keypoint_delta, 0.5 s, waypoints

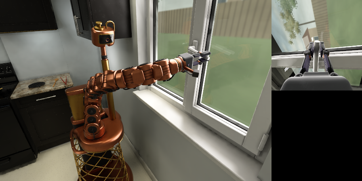R 317 159 675, 95 -15 29, 9 97 23, 18. Camera 1553, -2 43 90, 100 5 0

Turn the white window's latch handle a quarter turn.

R504474493492501519495466501
